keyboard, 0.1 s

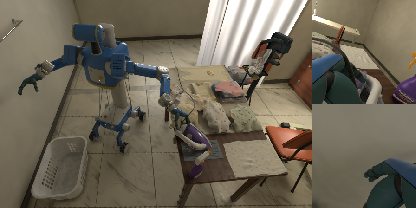R -865 813 880, 14 37 -92, -99 10 -11, 96, tips 15 -12 123, 21 106 124, 4 106 125. L 178 931 666, 6 48 -88, -100 1 -6, 34, tips 15 -13 125, 15 -81 125, 6 -44 75. Base. Camera 1837, 0 73 69, 100 0 0

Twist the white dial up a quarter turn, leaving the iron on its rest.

L> a3 r3 w7 x1
